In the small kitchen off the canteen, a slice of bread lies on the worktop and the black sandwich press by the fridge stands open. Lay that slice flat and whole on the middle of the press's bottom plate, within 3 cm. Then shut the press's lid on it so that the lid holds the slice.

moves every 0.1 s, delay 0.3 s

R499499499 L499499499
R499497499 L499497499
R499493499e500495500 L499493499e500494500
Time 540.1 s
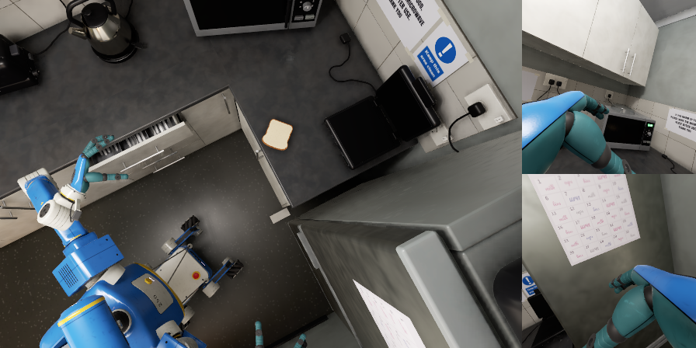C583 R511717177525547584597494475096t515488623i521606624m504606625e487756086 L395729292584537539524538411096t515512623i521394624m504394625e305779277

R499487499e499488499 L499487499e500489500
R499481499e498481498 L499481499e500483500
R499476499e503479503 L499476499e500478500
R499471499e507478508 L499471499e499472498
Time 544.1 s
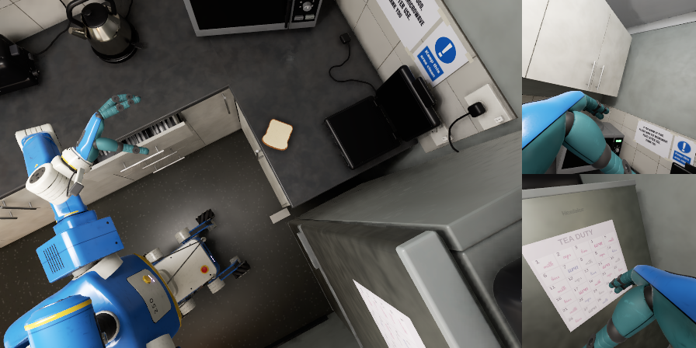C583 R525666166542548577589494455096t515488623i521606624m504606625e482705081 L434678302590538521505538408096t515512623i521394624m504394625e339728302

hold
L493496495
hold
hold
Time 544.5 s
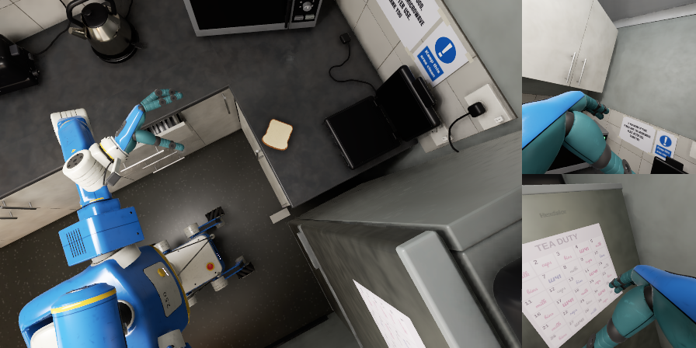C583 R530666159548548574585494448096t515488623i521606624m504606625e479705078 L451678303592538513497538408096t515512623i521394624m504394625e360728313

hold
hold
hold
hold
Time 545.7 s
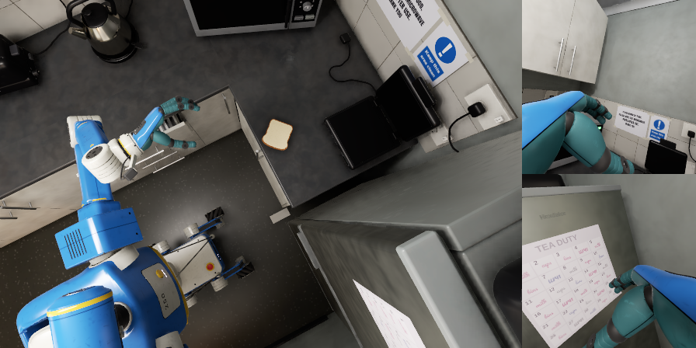C583 R529666159548548574585494448096t515488623i521606624m504606625e480705079 L458696306589545504485538409072t515497624i521411626m504409625e363742315

L527562512500511508500m500505500e495534489
L527562513500511508500t500499500i500501500m500501500
R500499500 L527562513500511509500t500488499i500507499m500503499
L527562513500510509500t500501500i500501500m500501500
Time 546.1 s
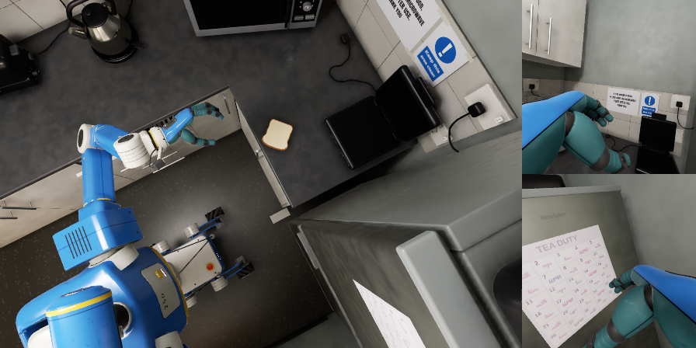C583 R529666159548547574585494448096t515488623i521606624m504606625e479705078 L468720311583555492468535412058t515489625i521417626m504416625e363759312

L527562513500510509500t500502500i500499500m500502500
L527562513500510508500
L527561513500511508500
L528562512500511508500
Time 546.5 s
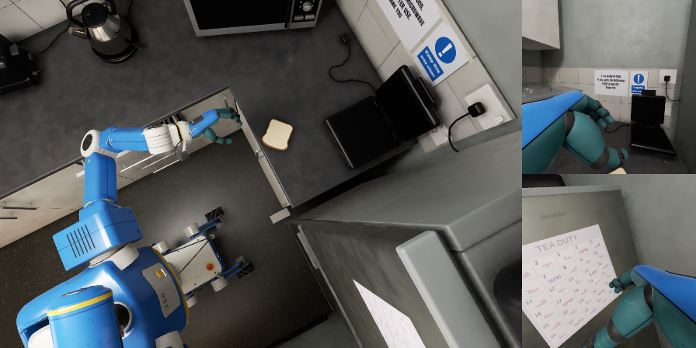C583 R529666159548548574585494448096t515488623i521606624m504606625e480705079 L479745316574564480452530418051t515485624i521421625m504418625e362769309

L528561512500510509500
L528562513500510509500
L527561513500510509500
L527560513500510508500
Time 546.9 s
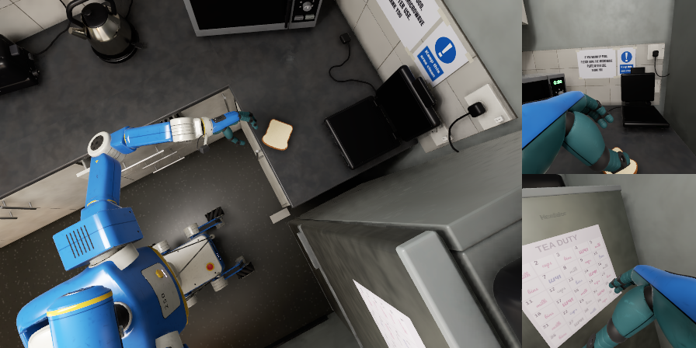C583 R529666159548548574585494448096t515488623i521606624m504606625e480705079 L489770320563572470437524426055t515488624i521419625m504418625e366774308

L526557511501510508500
L525554511501509507500
L521545509501507506500
L515534507500505505500
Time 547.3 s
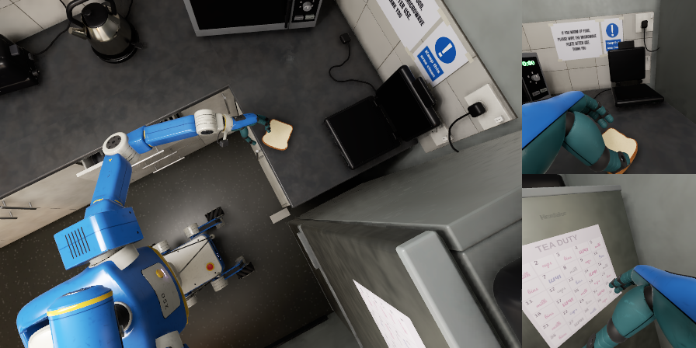C583 R529666159548548574585494448096t515488623i521606624m504606625e480705079 L500795325549579462425515435055t515488624i521419625m504418625e377777308

L508518503500503503500
L502506501
hold
hold
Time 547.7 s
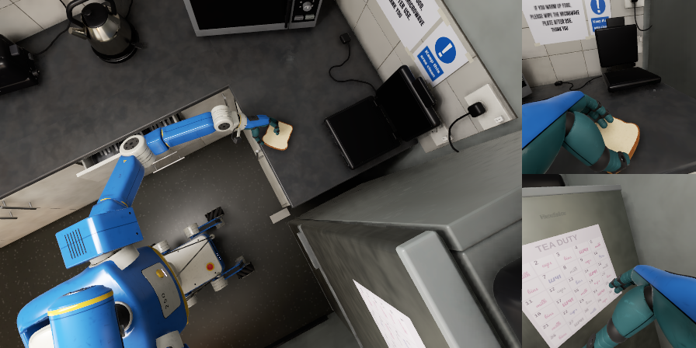C583 R529666159548548574585494448096t515488623i521606624m504606625e480705079 L507812328539582458419509443055t515488624i521419625m504418625e389781306

hold
hold
hold
L498498500
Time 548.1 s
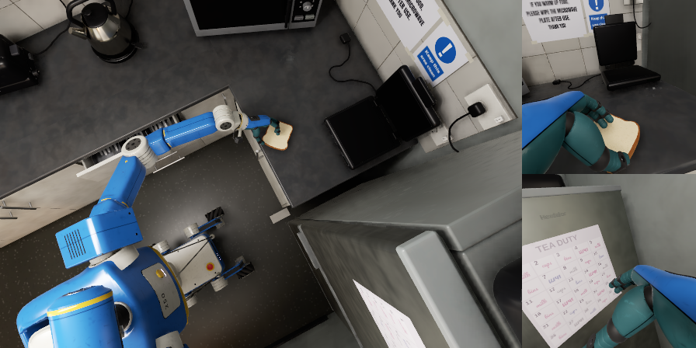C583 R529666159548547574585494448096t515488623i521606624m504606625e479705079 L507813328538582458418509443055t515488624i521419625m504418625e391781306

L498497500
hold
hold
hold
L500507498
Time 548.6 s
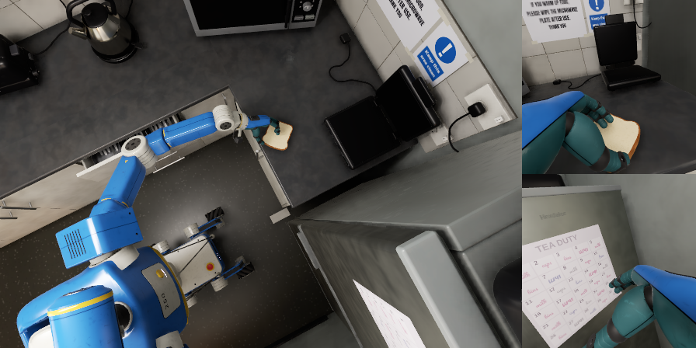C583 R529666159548548574585494448096t515488623i521606624m504606625e480705079 L507812329538582458418509443055t515488624i521419625m504418625e391781306

L500515496
L500519495
L499515495
L492508493
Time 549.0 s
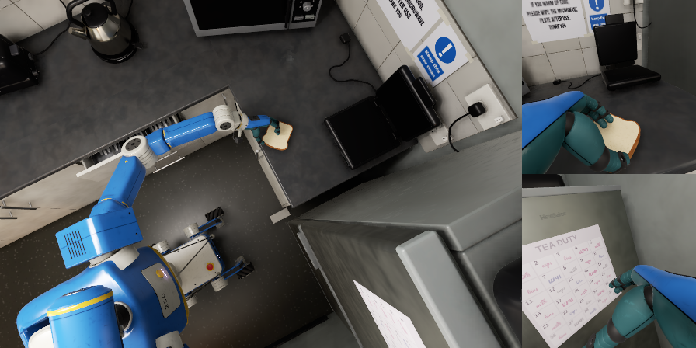C583 R529666159548548574585494448096t515488623i521606624m504606625e480705079 L507814328538582458418509443055t515488624i521419625m504418625e391781306

L484503491502500500500
L481501491507500497500
L483503490512501494500
L486504491516501492500
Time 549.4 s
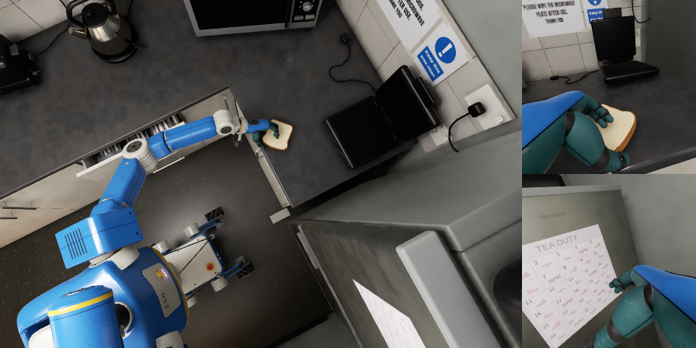C583 R529666159548548574585494448096t515488623i521606624m504606625e480705079 L506820326538582458418509443055t515488624i521419625m504418625e390784304

L488505492518501492500
L490505493519500491500
L491506493519499490500
L491506493519498490500
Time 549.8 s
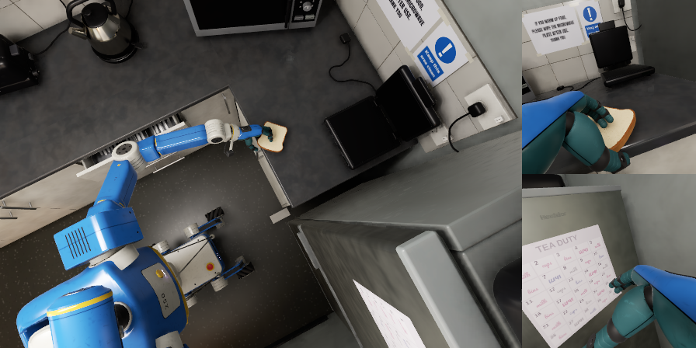C583 R529666159548547574585494448096t515488623i521606624m504606625e479705079 L500821323544585472419524446055t515488624i521419625m504418625e380786302

L490506493518498490500
L491506494518497489500
L491506494517497489500
L492507494517496488500
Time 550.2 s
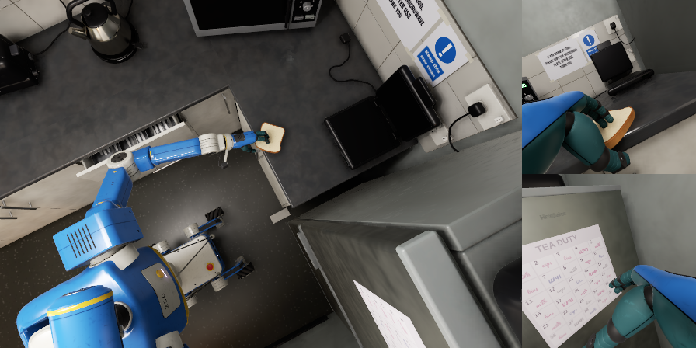C583 R529666159548548574585494448096t515488623i521606624m504606625e480705079 L497824322555583495424547454055t515488624i521419625m504418625e372794295

L492506494517495488500
L493506495515495488500
L494505496513495489500
L496503498508497493500
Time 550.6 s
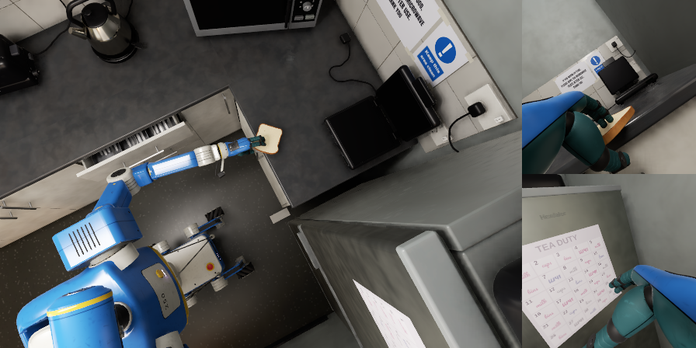C583 R529666159548548574585494448096t515488623i521606624m504606625e480705079 L495826321567573515435567465055t515488624i521418625m504418625e368805282

hold
hold
hold
L504492502501499499500t500488500i500512500m500512500
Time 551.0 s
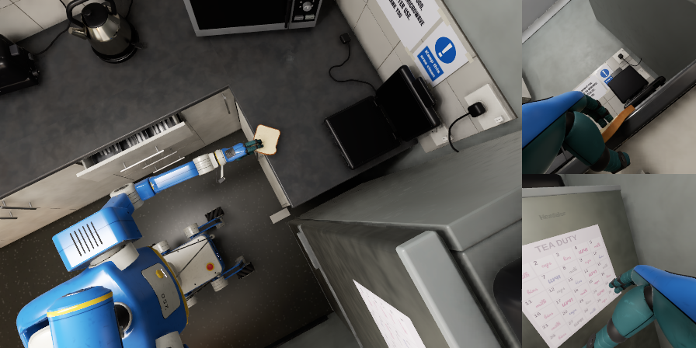C583 R529666159548547574585494448096t515488623i521606624m504606625e480705079 L493827320573561529445579472055t515488624i521418625m504418625e369813268

L508487504502498498500
L508487504503498497500t500489500i500512500m500512500
L504493502503498497500t500490500i500513500m500512500
L501496500503498498500t500490500i500512500m500512500
L500497500502498500500t500489500i500506500m500506500
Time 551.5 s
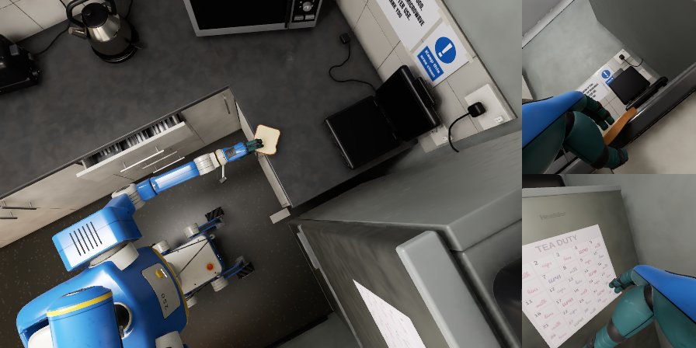C583 R529666159548547574585494448096t515488623i521606624m504606625e480705079 L495825320574560531446580473039t515480625i521427626m504426625e371813267

L499498500501498501500t500496500i500505500m500505500
L499497500501498501500t500496500
L501490500500498501500t500498499i500505499m500503499
L502480501499499502500t500497499i500505499m500503499
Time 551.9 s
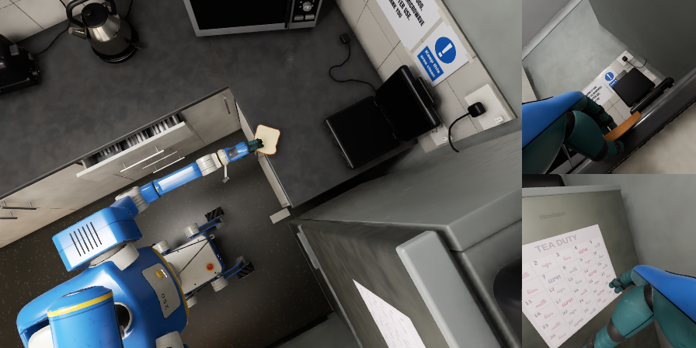C583 R529666159548548574585494448096t515488623i521606624m504606625e480705079 L496823321574557535449582474015t515469625i521439626m504439626e373815264

L505467502498500504500t500497499m500503499
L506458504497500506500
L510452505496500507500
L514449507496500508500
